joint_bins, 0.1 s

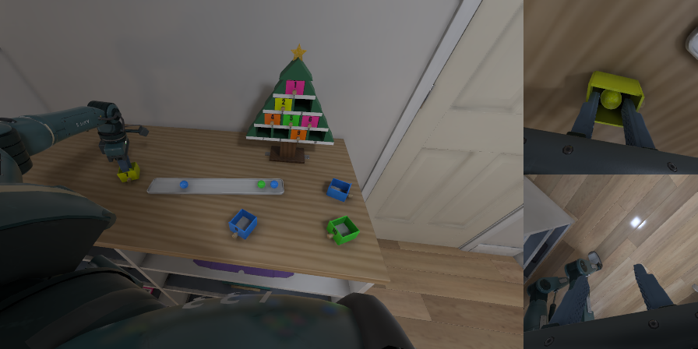R joints 19 125 -41 134 104 -56 36, 248 -420 118, -1 0 -100, -26 -97 1, 60. L joints 77 78 -94 52 -89 78 112, 360 698 33, -10 9 -99, -67 -74 0, 31. Torso joints 406. Base. Head 26 43. Camera 104 36 489, 66 32 -68, 44 -90 0

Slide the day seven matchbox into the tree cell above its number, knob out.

128 128 128 128 128 128 128 139 132 130 130 130 125 133 128 72 128 128 128 128 128 128
